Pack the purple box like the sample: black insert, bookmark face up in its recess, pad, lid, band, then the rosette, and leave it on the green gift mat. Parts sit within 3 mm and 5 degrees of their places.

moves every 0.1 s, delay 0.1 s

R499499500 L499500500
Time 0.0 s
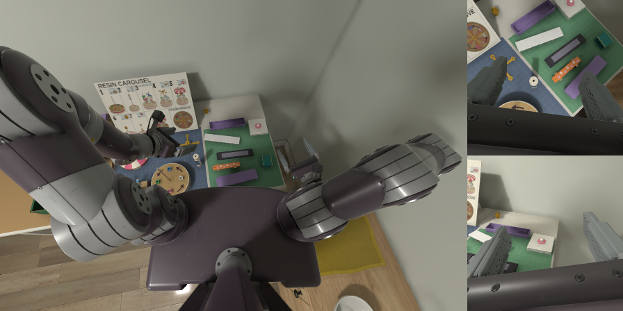C565 R555657335468507594591473533094e609597295 L456645335541573555578504437094e443538282

B500501505
B499505517
L499499499 B499509533
B498513549
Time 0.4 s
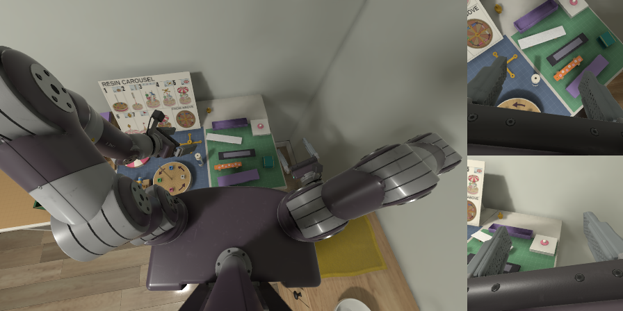C565 R555657335468507594591474533094e609597294 L455645335540573555578504437094e442538283

R497499499 B497516561
B497519568
B497520571
B497519568
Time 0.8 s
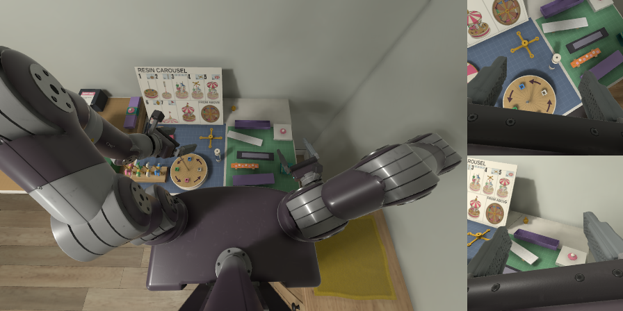C565 R555657335468507594591473533094e611597292 L456645335541573555578504437094e444538284

B497516561
B497513551
B498510537
B499505519
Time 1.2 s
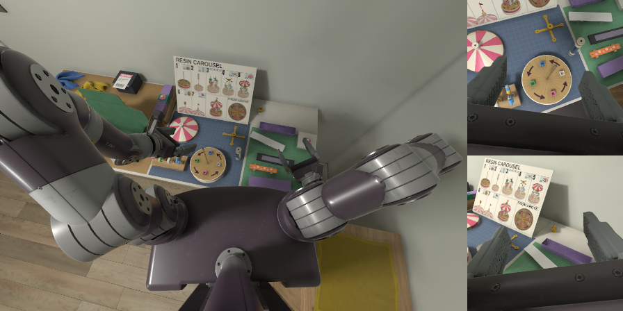C565 R556657335468507594591473533094e611597294 L456645335541573555578504437094e444538283

hold
hold
hold
hold
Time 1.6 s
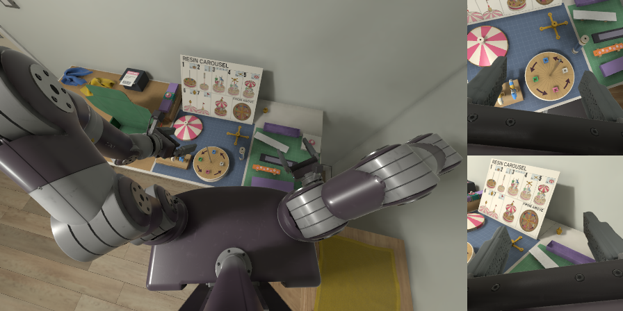C565 R555657335468507594591474533094e609597295 L456644335541573555578504437094e442538282

hold
R499500500499500499500
R501504500496499494500
R502508501493499488500
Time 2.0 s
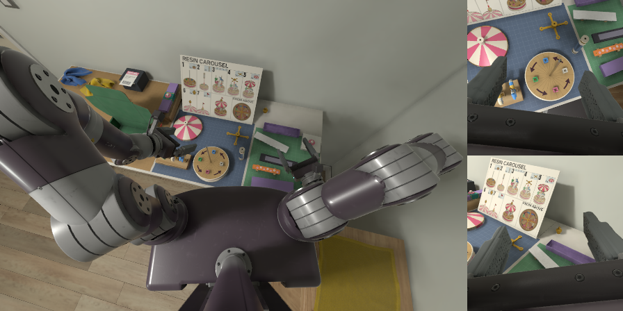C565 R556658335468508594590473533094e609596295 L456645335541573555578504437094e443538282

R503510502491498485500
R503511502491497484500
R502511502492496484500
R502511502492495484500
